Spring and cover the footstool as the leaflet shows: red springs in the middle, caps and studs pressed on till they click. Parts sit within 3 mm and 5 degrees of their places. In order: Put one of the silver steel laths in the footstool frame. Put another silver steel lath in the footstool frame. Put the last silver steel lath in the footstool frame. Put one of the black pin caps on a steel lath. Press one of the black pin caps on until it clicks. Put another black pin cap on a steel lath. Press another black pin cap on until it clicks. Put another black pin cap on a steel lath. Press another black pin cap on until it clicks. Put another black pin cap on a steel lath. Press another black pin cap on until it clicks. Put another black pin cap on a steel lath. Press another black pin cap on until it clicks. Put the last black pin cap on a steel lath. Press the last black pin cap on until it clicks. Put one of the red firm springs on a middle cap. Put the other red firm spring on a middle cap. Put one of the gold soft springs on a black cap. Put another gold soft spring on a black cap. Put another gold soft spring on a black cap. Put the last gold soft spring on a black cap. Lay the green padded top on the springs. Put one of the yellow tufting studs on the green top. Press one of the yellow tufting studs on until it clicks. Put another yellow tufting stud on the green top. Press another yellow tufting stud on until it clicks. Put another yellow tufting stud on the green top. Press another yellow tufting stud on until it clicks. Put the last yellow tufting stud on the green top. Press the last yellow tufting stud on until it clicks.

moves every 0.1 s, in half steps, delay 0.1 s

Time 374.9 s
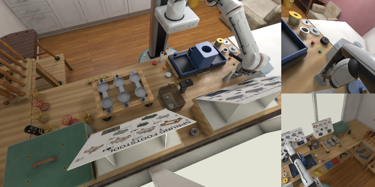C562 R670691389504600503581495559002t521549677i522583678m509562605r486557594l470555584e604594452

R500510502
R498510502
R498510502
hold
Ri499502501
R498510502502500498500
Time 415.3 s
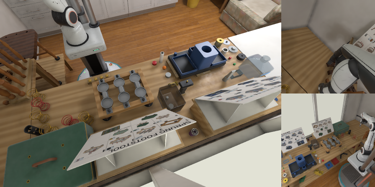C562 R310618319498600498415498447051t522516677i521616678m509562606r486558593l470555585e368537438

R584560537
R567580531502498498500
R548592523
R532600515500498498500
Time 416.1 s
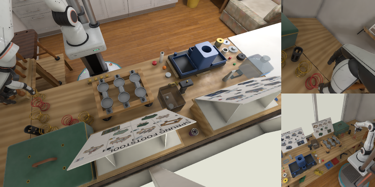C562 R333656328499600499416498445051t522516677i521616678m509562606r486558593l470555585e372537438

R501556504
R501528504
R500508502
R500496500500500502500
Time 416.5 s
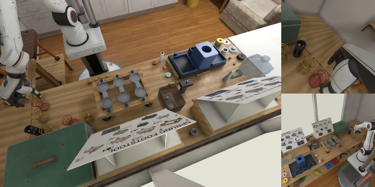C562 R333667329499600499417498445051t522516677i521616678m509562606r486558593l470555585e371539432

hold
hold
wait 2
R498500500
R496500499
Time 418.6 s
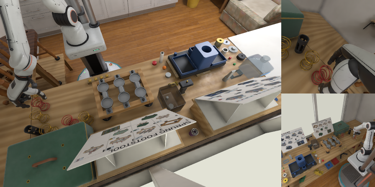C562 R335674330498600499417498445051t522516677i521616678m509562606r486558593l470555585e371540428

Rt500504500i500495500
Rt500504500i500495500
Rt500504500i500495500
Rt500504500i500495500
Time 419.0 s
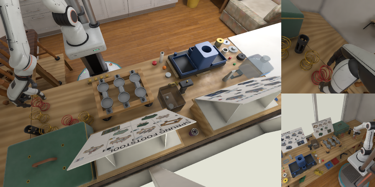C562 R335674330498600499417498445042t522522677i522609678m509562606r486558593l470555585e371540428

Rt500505500i500494500
Rt500505500i500494500
Rt500505500i500499500
Rt500504499i500496499m500500499
Rt500507498i500492498m500500496r500500497l501501497
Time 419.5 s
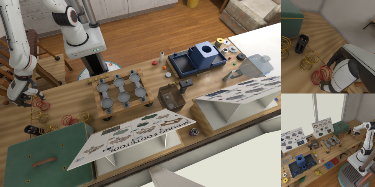C562 R335674330498600499417498445036t522526677i522605679m509562606r486558593l470555585e371540428

Rt500508498i501489498m500499495r500500496l501501496
R500492502i501491499m500500495r500500496
R500478502t501509499i501491499m500500495r500500496l501501496
R509458504m500500496r500500496
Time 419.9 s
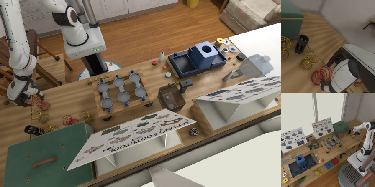C562 R335673330498600499417498445035t521527676i522603678m509561600r486557589l470556581e371540428

R525440506m500500496r500501496l501501497
R549436511m500500496r499501496l500501497
R574444518t500509499m500500496r499501496l500501497
R591454522m500500496r499501496l500501497
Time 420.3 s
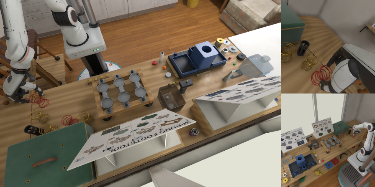C562 R340663332498600498417497445035t522527676i522603678m509562595r486558585l470558577e374537437

R597464523
R601470524m500502498r500502498l500501498
R603476524
R601478524m500502498r500502498
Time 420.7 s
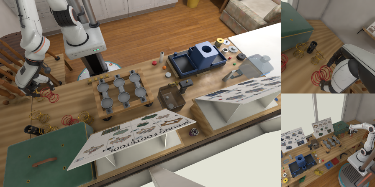C562 R364653337497600497417496445035t522527676i522603678m509563590r486560580l469559573e378535447

R603480524
R603480524
R601480524
R603478524
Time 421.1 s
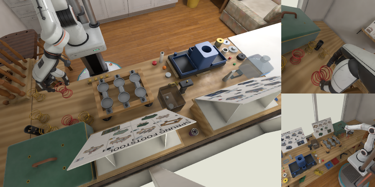C562 R387649342497600497417496445036t522527676i522603678m509564589r486561579l469559572e380535450

R603480524502500498500
R603480524
R601480524
R601480524
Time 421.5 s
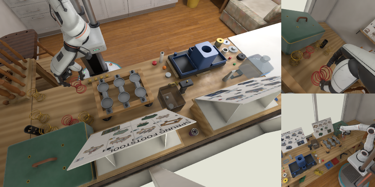C562 R409644348497600497416496445036t522527676i522603678m509564589r486561579l469559572e384535448

R602480522
R604482522
R601482524
R601484524
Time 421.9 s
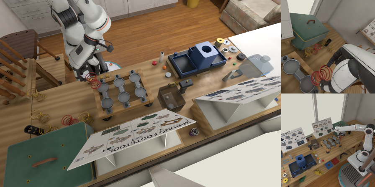C562 R432640353497600498416496445036t522527676i522603678m509564589r486561579l469559572e391537445

R601488524
R597500523
R593512522
R574524518
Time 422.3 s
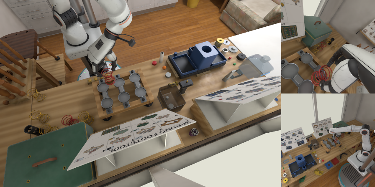C562 R451638358497600498416497445036t522527676i522603678m509564589r486561579l469559572e401540441

R545534512
R521530507
R506514501
hold
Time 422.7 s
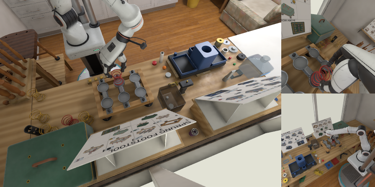C562 R463645360497600499416497445036t522527676i522603678m509564589r486561579l469559572e410544438

R498498502
hold
R498500502
R497504503
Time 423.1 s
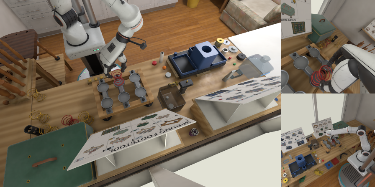C562 R464645360498600499416498445036t522527676i522603678m509564589r486561579l469559572e410544438

R497506503
R497508503
R496508501
R496506501
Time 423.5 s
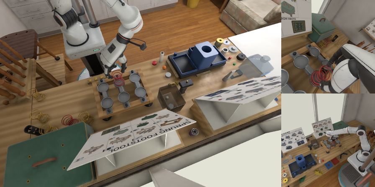C562 R463647361498600499417498445036t522527676i522603678m509564589r486561579l469559572e410544437

R498506502
R498508502
R498506502
hold
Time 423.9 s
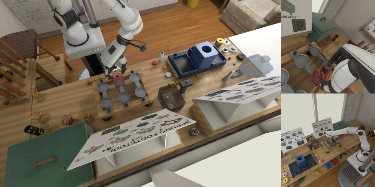C562 R463649361498600499416498445036t522527676i522603678m509564589r486561579l469559572e411545437

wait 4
R496496501
hold
hold
hold
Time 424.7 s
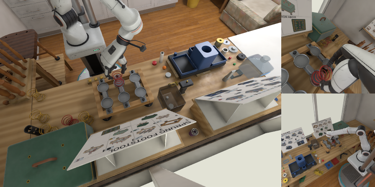C562 R463649361498600499417498445036t522527676i522603678m509564589r486561579l469559572e411545437

Rt501507499i501493499
Rt500502500i500498500
Rt500499500i500501500
Rt500499500i500501500
Rt500498500i500502500
Rt500498500i500502500
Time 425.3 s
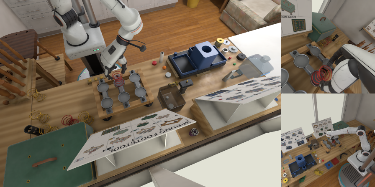C562 R463649361498600499417498445038t522525677i522605678m509564589r486561579l469559572e411545437

Rt500495500i500506500m500499503r500499502l500499502
Rt500492500i500510500m500499508l500500504
Rt500494500m500499508r500497508l501497507
Rm500500509r500498506l501499504
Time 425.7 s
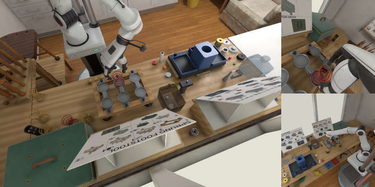C562 R463649361498600499417498445049t521518677i521614678m509563594r486560582l469559575e411545437

Rm500499508l501498506
Rm500499507r500500503l501498504
Rl501498504
Rr500500503l500500502
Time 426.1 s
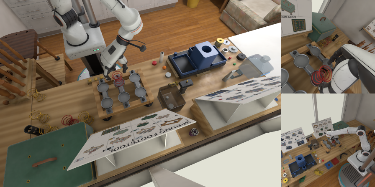C562 R463649361498600499417498445051t521517677i521616678m509562604r486558589l470555582e411545437

Rr500500503l500500502
Rr500500503
R496494499r500500503
R496474499
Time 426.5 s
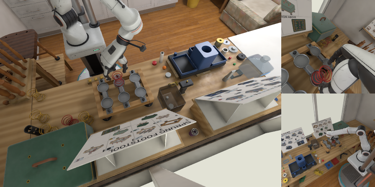C562 R463649361498600499417498445051t521517677i521616678m509562605r486557592l469555585e411545437

R494452499
R482444490500498500500
R465452474500496500500
R442472455500494500500
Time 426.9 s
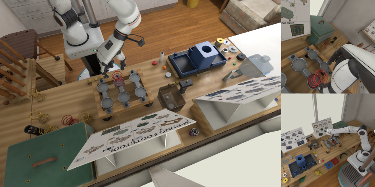C562 R461639359498600499417498444051t522517677i521616678m509562605r486557594l469555585e407543439

R424496443500492500500
R417512437500492500500
R419520437498492500500
R421526438498494500500
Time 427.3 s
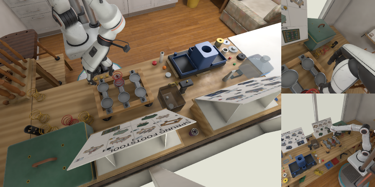C562 R447639348499600499420499440051t522517677i521616678m509562605r486557594l469555585e400540438

R421528440498494502500
R423530440498492502500
R423532440498492500500
R421530440498494500500
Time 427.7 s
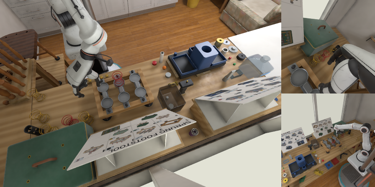C562 R428646332499600500424499434051t522517677i521616678m509562605r486557594l469555585e396540435

R421532442496494501500
R423532440496492501500
R425532441496492499500
R425532441496494499500
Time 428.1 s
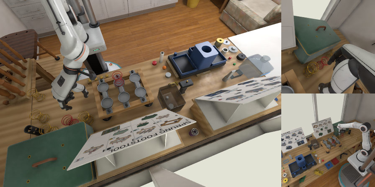C562 R411653318499600500428499430051t522517677i521616678m509562605r486557594l469555585e392542429

R424534443496494501500
R431536448498494502500
R437538451498494502500
R453536463496494499500
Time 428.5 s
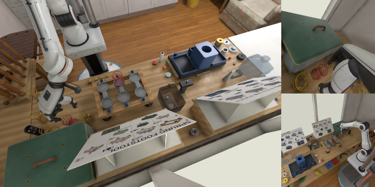C562 R396661306499600500432499427051t522517677i521616678m509562605r486557594l469555585e389545420

R470532479
R486520491
R497506497498500502500
hold
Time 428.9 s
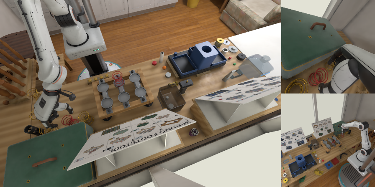C562 R390667301499600499434499425051t522517677i521616678m509562605r486557594l469555585e387548415

hold
hold
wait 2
R502500502
hold
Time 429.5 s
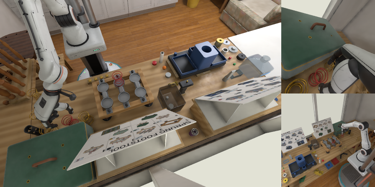C562 R390667301499600498434498425051t522517677i521616678m509562605r486557594l469555585e387548415

hold
hold
R502510502
R505522503
R503526503
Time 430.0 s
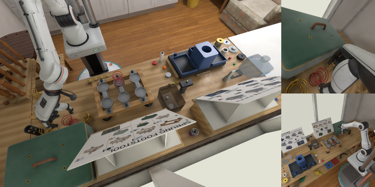C562 R390667301499600498434498425051t522517677i521616678m509562605r486557594l469555585e388548414

R502522502
R500516502
R500512502
hold
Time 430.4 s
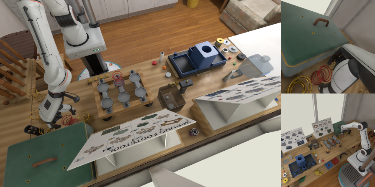C562 R391673301499600499434498425051t522517677i521616678m509562605r486557594l469555585e389550412

hold
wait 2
Rt500503500i500497500
Rt500505500i500495500
Rt500505500
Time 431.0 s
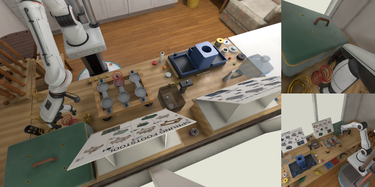C562 R391674301499600499434498425050t522517677i521615678m509562605r486557594l469555585e389550411

Rt500504500i500495500
Rt500504500i500495500
Rt500504500i500495500
Rt500504500i500494500
